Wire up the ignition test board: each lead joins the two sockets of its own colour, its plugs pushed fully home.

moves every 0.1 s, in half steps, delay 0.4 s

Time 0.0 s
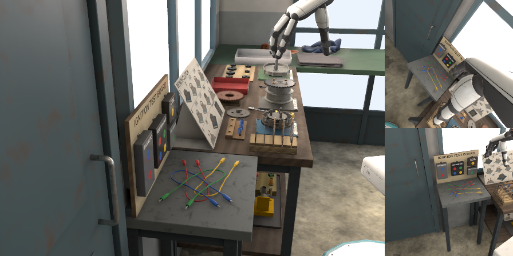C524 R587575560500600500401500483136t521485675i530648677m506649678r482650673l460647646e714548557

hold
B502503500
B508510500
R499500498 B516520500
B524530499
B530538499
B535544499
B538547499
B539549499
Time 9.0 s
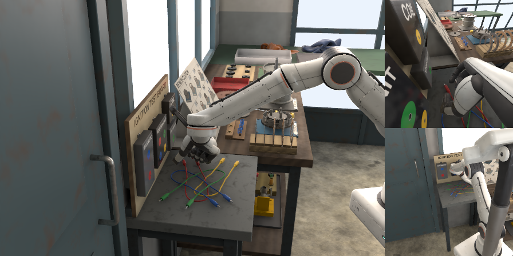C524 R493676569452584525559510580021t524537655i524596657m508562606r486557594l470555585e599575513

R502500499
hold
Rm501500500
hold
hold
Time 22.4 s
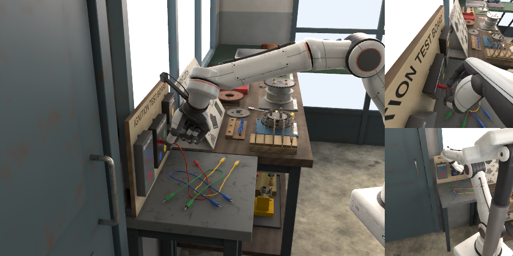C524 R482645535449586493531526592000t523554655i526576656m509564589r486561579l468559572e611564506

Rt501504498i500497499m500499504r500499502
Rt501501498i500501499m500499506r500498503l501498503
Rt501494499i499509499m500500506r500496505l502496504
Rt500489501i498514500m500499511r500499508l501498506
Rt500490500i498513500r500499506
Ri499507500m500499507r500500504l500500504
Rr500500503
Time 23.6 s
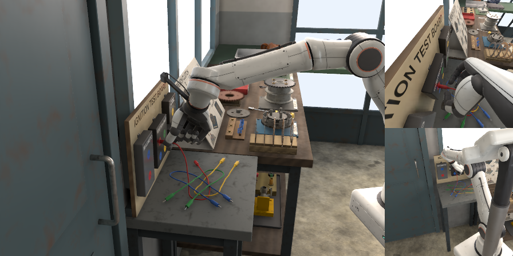C524 R483645535449586493531525592013t524542655i525591656m509561604r486557590l469555581e611563506

R504494500
R507488501
R512482501
R523480497
R536480490502498499500
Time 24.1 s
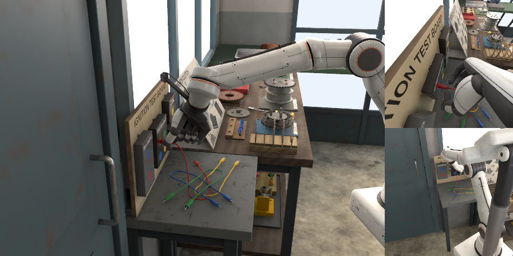C524 R483644535449586493531525592013t524542655i525591656m509561605r486558594l470555584e611563506

R550480479506492499500
R558484468512486498500
R550494458518480495500
R538510451520476494500
R520530451522476495500
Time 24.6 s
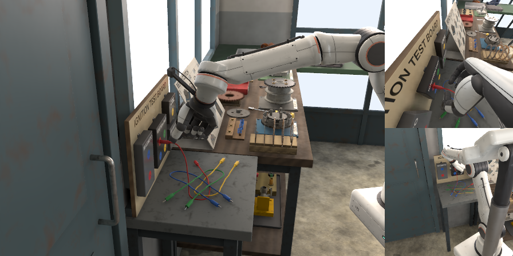C524 R489640534449586494529524592013t524542655i525591656m509561605r486558594l470555584e616560506

R504546455522476495500
R487562457521474496500
R474572464519476497500
R472580472517480498500
R471584479515482499500
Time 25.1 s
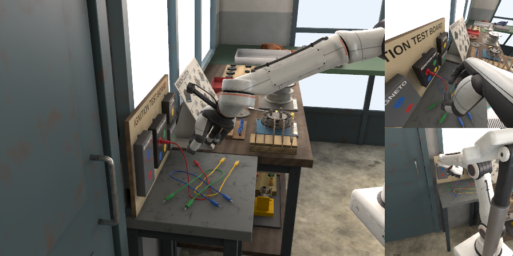C524 R499643522453588499509506599013t524542655i525591656m509561605r486558594l470555584e628554501

R477572487511486499500
R486558494506490499500
R493540499503496501500
R496526502501498502500
R501512502
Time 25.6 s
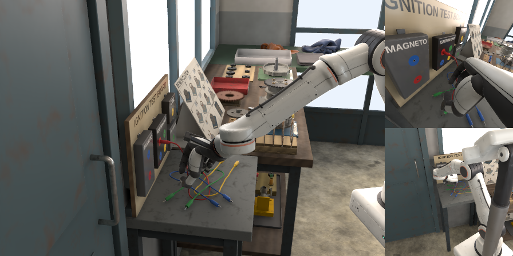C524 R492665514456590505489489599013t524542655i525591656m509561605r486558594l470555584e618560496

hold
hold
hold
hold
hold
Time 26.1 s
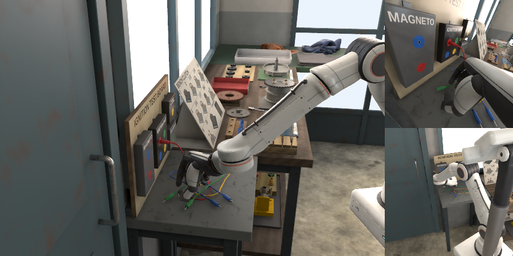C524 R491673513456589506485487598013t524542655i525591656m509561605r486558594l470555584e612564495

hold
R501498502
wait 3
R489506508500496500500
R473514514500490500500
R468518517500488500500
R472520515500490500500
R482524509
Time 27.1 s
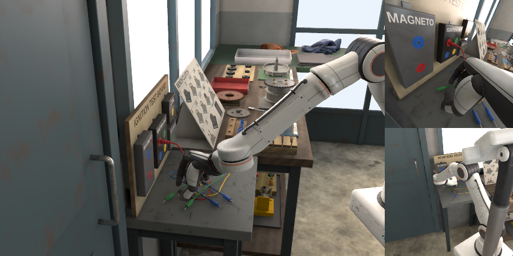C524 R490673513456589505485487598013t524542655i525591656m509561605r486558594l470555584e612563495

R491526505501498502500
R496522502
R501518502
R503508501
hold
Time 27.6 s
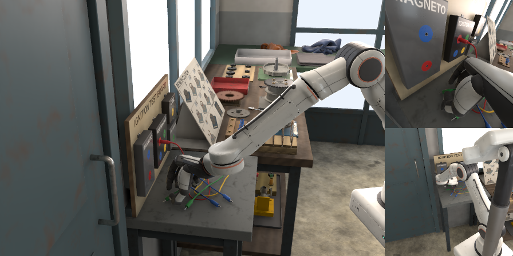C524 R483680516456590502478487597013t524542655i525591656m509561605r486558594l470555584e607567497

Rr499499500
hold
Rt499501501i500497500
Rt499503501i500495500
hold
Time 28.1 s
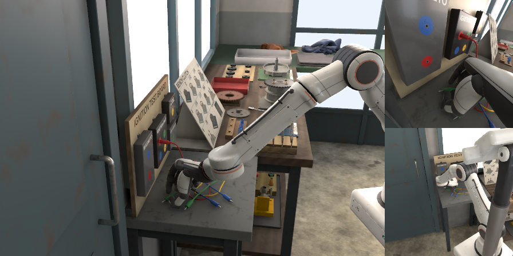C524 R483682517455589502477487596012t525543654i525591656m509561605r486558594l470555584e605569497

Rt499503501i500495500r501500500
Rt499502501i501495500
Rt499502501i501495500
Rt499502501i501495500
Rt499503500i500495500
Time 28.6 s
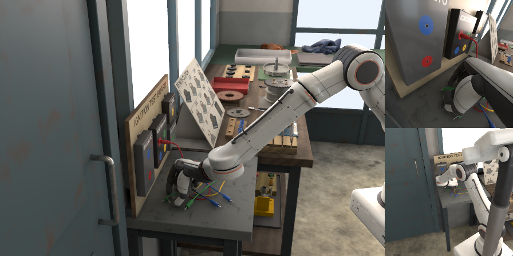C524 R483682516455590502477487596007t525546654i525587657m509561605r485557594l469555584e605569497

Rt499503500i500495500
Rt499499500i500499499
Rt499502499i500497498m500500499r500500499l501500499
Rt500504498i501495497m500500496r500500496l501501497
Rt500506498i501494497m500499495l501501496
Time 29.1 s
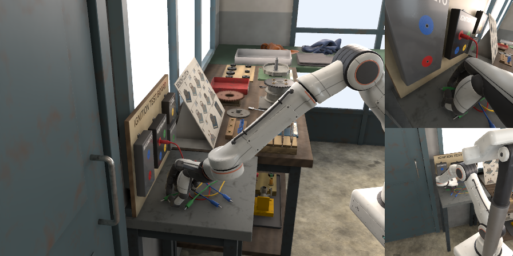C524 R483682517455589502477487596001t525549654i526580657m509561605r486557594l470555584e605569497

Rm500500495r500500496l501501496
Rm500500495r500500496l501501496
Rm500500495r500500496
Rm500500496r499501496l500501497
Rm500500496r499501496l500501497
